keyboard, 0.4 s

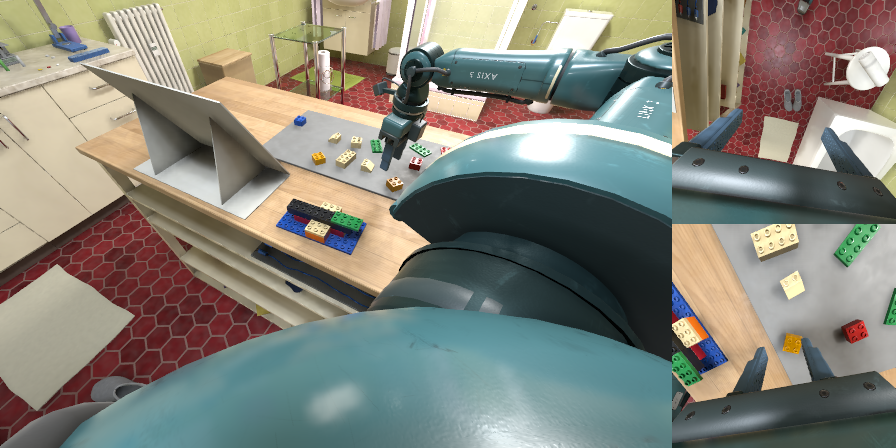R 135 368 522, -9 99 6, 63 1 78, 48. L -592 144 134, 0 100 0, -46 0 -89, 110. Base. Head -48 49. Camera 462, 0 76 65, 100 0 0

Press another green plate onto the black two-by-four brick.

R> d57 f1 w75 k2 e7 l2
